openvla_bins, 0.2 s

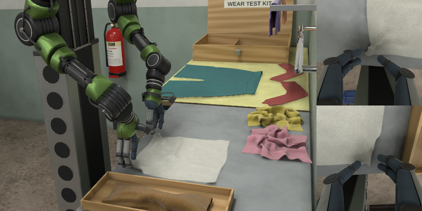R -90 171 1241, 5 94 34, -32 34 -88, 36, tips 0 -27 145, 12 26 147, -12 26 147. L -12 81 1455, 5 94 33, -34 33 -88, 36, tips 0 27 146, 12 -26 147, -12 -26 147. Base. Camera 1405, -5 -94 -34

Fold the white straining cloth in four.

128 128 129 128 128 128 73 128 128 128 128 128 128 128 128 128 128 128 128 128 128 128 74 128 128 128 128 128 128 128 128 128 128 128 128
